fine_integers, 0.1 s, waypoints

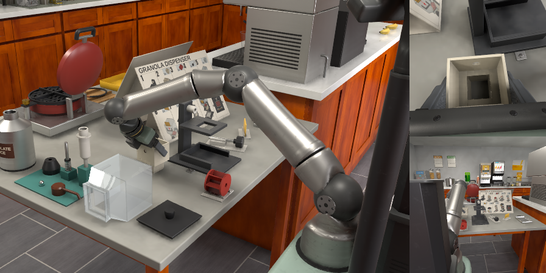R 657 -60 76, -6 -65 -76, -100 9 0, 79. Base. Camera -173 976 709, 48 -78 -41, -84 -54 4
65699,-6000,7550,17124,-18811,6353,7854,0,0,0

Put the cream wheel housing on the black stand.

64934,-4294,11971,18502,-17772,6868,6850,0,0,0
